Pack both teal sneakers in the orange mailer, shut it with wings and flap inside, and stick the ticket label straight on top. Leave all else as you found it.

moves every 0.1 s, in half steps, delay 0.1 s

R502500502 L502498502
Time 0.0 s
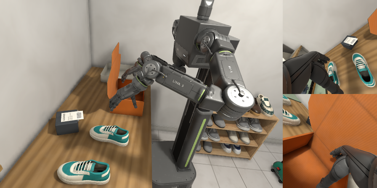C532 R497631508500600500401500485081t513490603i518589604m503590605r489590602l476588586e584614540 L496601393500600500599500515080t513510603i518411604m503410605r489410602l476412586e587567366

B500502499
B499507497
B498515493
B497523490
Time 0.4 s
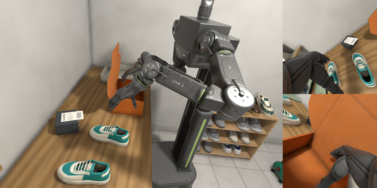C532 R497632507500600500401500485081t513490603i518589604m503590605r489590602l476588586e584614539 L496601392501600500599500515080t513510603i518411604m503410605r489410602l476412586e587567365

B496531486
B496538484
R502498498 B495544481
B495548478
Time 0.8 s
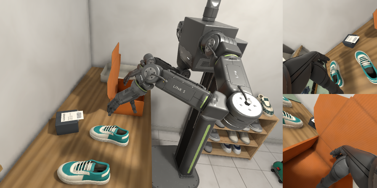C532 R502632497500600500401500489081t513490603i518589604m503590605r489590602l476588586e590614527 L495601383500600500599500511080t513510603i518411604m503410605r489410602l476412586e586567353

B494553476
B494557475
B494560474
B494562472
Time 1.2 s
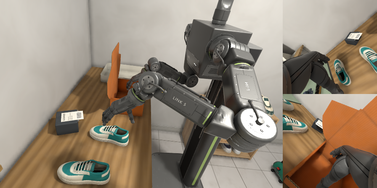C532 R508632482500600500400500497081t513490603i518589604m503590605r489590602l476588586e598614506 L494601368500600500600500503080t513510603i518411604m503410605r489410602l476412586e582567332

B493563472
B493563472
L503498504 B493562473
B494560473
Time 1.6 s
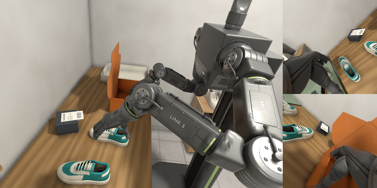C532 R514631462500600500400500505081t513490603i518589604m503590605r489590602l476588586e605614479 L490601350500600500600500495080t513510603i518411604m503410605r489410602l476412586e575567308

B494557474
B494553476
B494549479
B495543481
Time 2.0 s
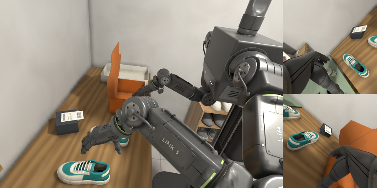C532 R518631445500600500401500512081t513490603i518589604m503590605r489590602l476588586e610614455 L486601335500600500599500488080t513510603i518411604m503410605r489410602l476412586e567567287

B496537483
B497530486
B497524490
B498516493
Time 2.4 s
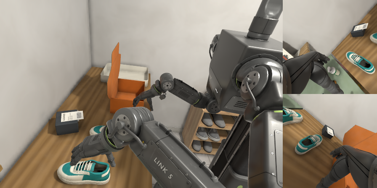C532 R520631434500600500401500517081t513490603i518589604m503590605r489590602l476588586e613614438 L482601326500600500599500483080t513510603i518411604m503410605r489410602l476412586e560567272

B499508496
hold
hold
hold
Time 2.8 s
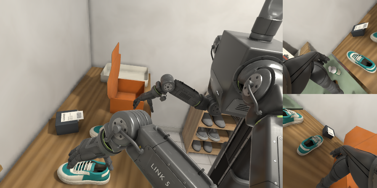C532 R520631432500600500402500518081t513490603i518589604m503590605r489590602l476588586e613614434 L482601324500600500598500482080t513510603i518411604m503410605r489410602l476412586e559567269

hold
hold
hold
L503506506500504498500
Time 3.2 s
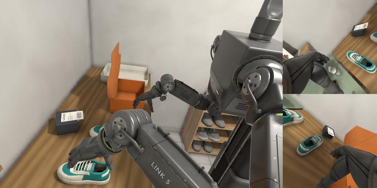C532 R520631432500600500402500518081t513490603i518589604m503590605r489590602l476588586e613614434 L482601324500600500598500482080t513510603i518411604m503410605r489410602l476412586e559567269

L504522514499512492500
L504544524499526482500
L503568536502542473500e471524523
L506588552505558469500e456526533
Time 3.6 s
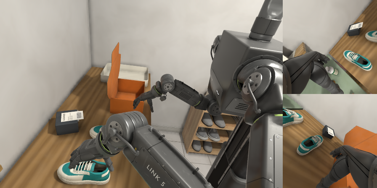C532 R520631433500600500402500518081t513490603i518589604m503590605r489590602l476588586e613614434 L482606326506600499596494474080t513510603i518411604m503410605r489410602l476412586e558568270

L506600568509572466500e444528543
L505604584516584469500e432528555
L501600597521594477500e421524565
L493592600524596486500e412514572
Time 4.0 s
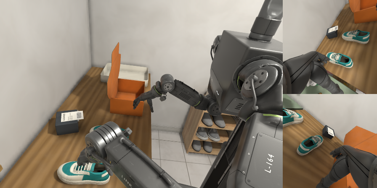C532 R520631432500600500402500518081t513490603i518589604m503590605r489590602l476588586e613614434 L483622337524597498576480438080t513510603i518411604m503410605r489410602l476412586e550573276

L483578598526596498500e407500577
L467562586526588510500e407486579
L452546570523580521500e409474581
L439530552518568528500e418466575
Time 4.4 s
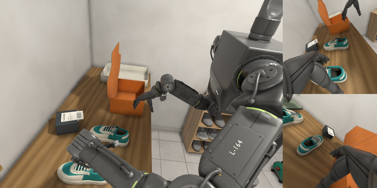C532 R520631432500600500402500518081t513490603i518589604m503590605r489590602l476588586e613614434 L480634351526597499535489407080t513510603i518411604m503410605r489410602l476412586e536574288

L430514535511558533500e428460570
L428502521507546535500e440460560
L435494510505534534500e454462545
L450492504502524526500e469472533
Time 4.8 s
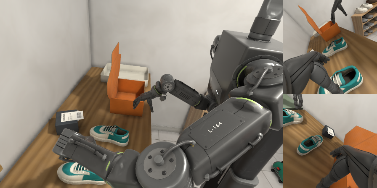C532 R520631432500600500402500518081t513490603i518589604m503590605r489590602l476588586e613614434 L468638357510600500505499400080t513510603i518411604m503410605r489410602l476412586e524569299

L469492499500514516500e481482521
hold
L496496501
hold
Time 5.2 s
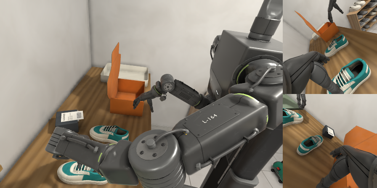C532 R520631432500600500402500518081t513490603i518589604m503590605r489590602l476588586e613614434 L463637357501600500497500400080t513510603i518411604m503410605r489410602l476412586e520565303

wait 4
L505496503
hold
hold
hold
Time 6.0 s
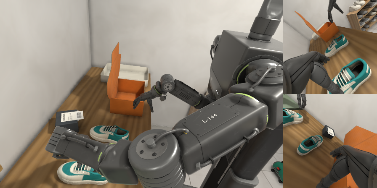C532 R520632432500600500402500518081t513490603i518589604m503590605r489590602l476588586e613614434 L463636357501600500496500400080t513510603i518411604m503410605r489410602l476412586e520565303

hold
R495498491498494502500
R481494467497482505500
R459488427491462509500e458506519
R439480382488438514500e434506530
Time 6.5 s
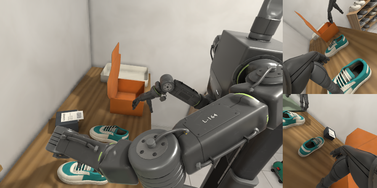C532 R518631430499600499401499513081t513490603i518589604m503590605r489590602l476588586e613614434 L463636357501600500496500400080t513510603i518411604m503410605r489410602l476412586e520565303

R431472339485414521500e409504542
R436466305483396523500e387498552
R454468291483382523500e366486563
R480480293487374518500e351472571
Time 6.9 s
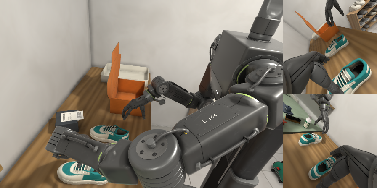C532 R507627404491599490406489468081t513490603i518589604m503590605r489590602l476588586e600615439 L463636357501600500496500400080t513510603i518411604m503410605r489410602l476412586e520565303

R505498319490372514500e342452579
R520520363495380505500e341432583
R520542420500394498500e343412587
R505556481505414491500e351394585 L504498501
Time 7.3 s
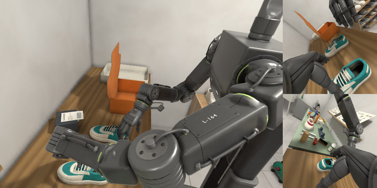C532 R507627375495598481448481416081t513490603i518589604m503590605r490590602l476588586e576609450 L463636357500600500496500400080t513510603i518411604m503410605r489410602l476412586e520565303

R480564540510436488500e363380582
R449560591515458490500e380370575
R418546628517480493500e399368568
R396526651518496499500e420370559
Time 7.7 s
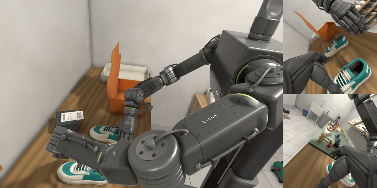C532 R505637379506599488481489402081t513490603i518589604m503590605r490590602l476588586e554592463 L463636357501600500496500400080t513510603i518411604m503410605r489410602l476412586e520565302

R387506659517508505500e439380550
R390490652516516510500e455396539
R407480632514518510500e470416531
R430478600509516509500e481436521
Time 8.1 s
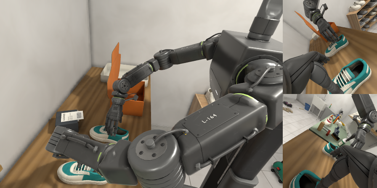C532 R487639403504600496478497403081t513490603i518589604m503590605r490590602l476588586e543573472 L463636357501600500496500400080t513510603i518411604m503410605r489410602l476412586e520565302

R457484563507510507500
R479490532
hold
hold
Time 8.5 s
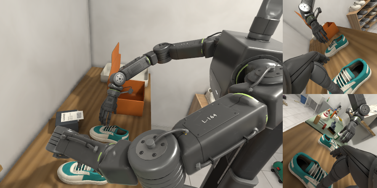C532 R479637413500600500473500404081t513490603i518589604m503590605r490590602l476588586e540565475 L463636357501600500496500400080t513510603i518411604m503410605r489410602l476412586e520565302

hold
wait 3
R506496501
hold
hold
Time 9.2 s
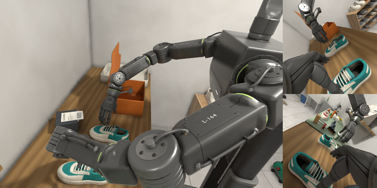C532 R479636414500600500473500404081t513490603i518589604m503590605r490590602l476588586e540564475 L463636357501600500496500400080t513510603i518411604m503410605r489410602l476412586e520565302

hold
hold
R504502499 L502502502
R504514499e499518496 L502514502e499518504
R504530499e499534496 L502530502e499534504
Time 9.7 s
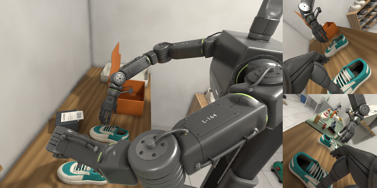C532 R480637414500600500473500404081t513490603i518589604m503590605r490590602l476588586e540564475 L463637357501600500496500400080t513510603i518411604m503410605r489410602l476412586e520565302

R504540501e500546498 L504540499e498544502
R502536502e500542498 L502536500e498540502
R502522502e500526498
hold
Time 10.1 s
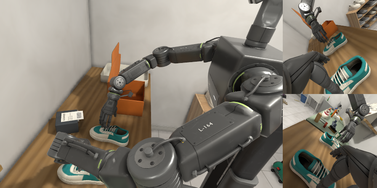C532 R480643414500600500473500404081t513490603i518589604m503590605r490590602l476588586e541570475 L463643357501600500496500400080t513510603i518411604m503410605r489410602l476412586e520570302

hold
hold
R502532502 L505530503500500502500
R503562504 L505560503
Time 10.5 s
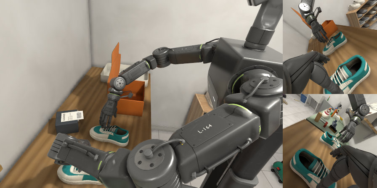C532 R480643414500600500473500404081t513490603i518589604m503590605r490590602l476588586e541571476 L463643357500600500496500400080t513510603i518411604m503410605r489410602l476412586e520571302

R503580504 L505580503
R504580501 L503580504
R504576501 L502576502
R504570499 L504568501
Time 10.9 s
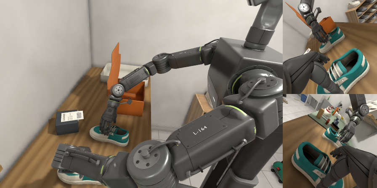C532 R480655414500600500473500404081t513490603i518589604m503590605r490590602l476588586e541578471 L463655358500600500496500400080t513510603i518411604m503410605r489410602l476412586e520577307

R504550499 L504548501
R504528501500502500500
hold
L504502501
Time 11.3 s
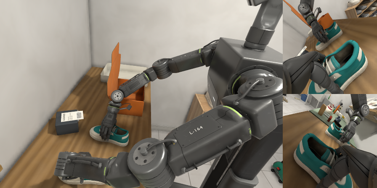C532 R480663414500600500472500404081t513490603i518589604m503590605r490590602l476588586e542584466 L463663358500600500496500400080t513510603i518411604m503410605r489410602l476412586e520583314

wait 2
Rt500502501i500498501m500497500r500497500l500498501 Lt500498501i500502501m500503500r500503500l500502501
Rt500505501i500495501m500495500r500495500l500497502 Lt500496501i500505501m500505500r500505500l500503502
Rt500504501m500495500r500495500 Lt500496501m500505500r500505500
Rt500506500i500495500m500495500r500495500 Lt500495500i500505500m500505500r500505500
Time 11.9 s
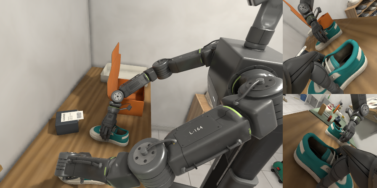C532 R480663414500600500472500404081t513492604i518587605m503587605r490587602l476586587e542584466 L463663358500600500496500400080t513508604i518413605m503413605r490413602l476414587e520583314

Rt500506500i500495500m500495500r500495500l500497502 Lt500494500i500505500m500505500r500505500l500503502
Ri500495500m500495500r500495500l500496502 Lt500495500i500505500m500505500r500505500l500504502
Rt500506500i500495500m500495500r500495500 Lt500494500i500505500m500505500r500505500
Rt500506500i500495500m500495500r499500500l500497501 Lt500499500i500505500m500505500r500505500l500503501
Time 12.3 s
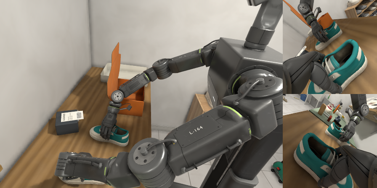C532 R480663414500600500472500404069t513499604i518580605m503581605r490581602l476583589e542584466 L463663358500600500496500400070t513502604i518420605m503419605r490419602l476417589e520583314

Rt500506500i500495500m500495500r500501500l500497501 Li500505500m500505500r500505500l501503501
Rt499500500i500495500m500499500 Li500505500m500505500r500501500
Rt500506500i500498500m500499500r500499500l500495502 Li500505500m500505500r500499500l500505502
Rt500517500i500493500m500496500r500498500l501494502 Li500505500m499500500l500510502
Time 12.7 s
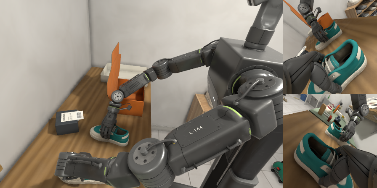C532 R480663414500600500472500404063t513501604i518575605m503578605r489581602l476579590e542584466 L463663358500600500496500400064t513502604i518426605m503425605r490423602l477421590e520583314

Rt501528498i500488500m500493500r500496500 Lt499497501i500501500r500501500l500508501
Rt501531497i500486500m500492500r500496500 Lt500486501i500504500m500502500
R502498500t501531496i500485499m500491499r500496500 Lt500475500i500510499m501506499r500503500l500502500
Rr500496500 Lt501468498i500514499m501508499r500504500l500504501
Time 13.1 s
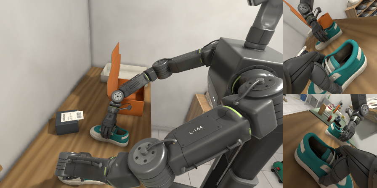C532 R480663414500600500472500404060t514503605i518574605m503577605r489579602l476577591e542584466 L463663358500600500496500400062t513502604i518429605m503425605r490423602l476428591e520583314

R502494500 L502494500t500470498i500515499r500504500l501505501
R506470499t499530495r500496500e495478517 L504474499i500516498m500508499r500504500
R512440498e494458539 L508450499
R530410495e498438565 L522424499t499470497m500508499r500504500e502452433
